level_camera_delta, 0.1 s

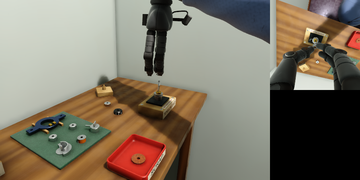R 67 147 563, -2 100 2, -28 1 -96, 9, tips 0 -14 177, 15 13 177, -15 23 178. Base. Camera 289, 0 37 93, 100 -1 0

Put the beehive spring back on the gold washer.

R501509500499500498491t500504498i500495498m500500500 B500500500
